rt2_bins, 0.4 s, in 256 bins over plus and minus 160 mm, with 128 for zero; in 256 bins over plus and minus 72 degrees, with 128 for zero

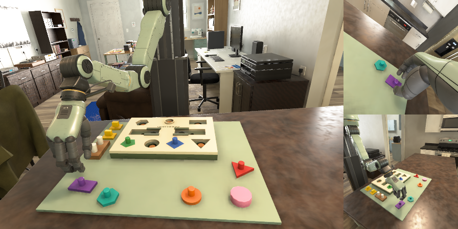R 791 -118 91, -2 0 -100, 100 0 -2, 35, tips 19 29 149, 31 84 150, 8 83 149, -13 48 79. Base. Camera 1224 211 426, -90 -14 -41, -12 99 -7

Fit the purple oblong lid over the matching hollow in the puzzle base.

0 139 123 108 128 128 129 177 128 128 128 128 128 128 128 128 128 128 128 128 128 128 128
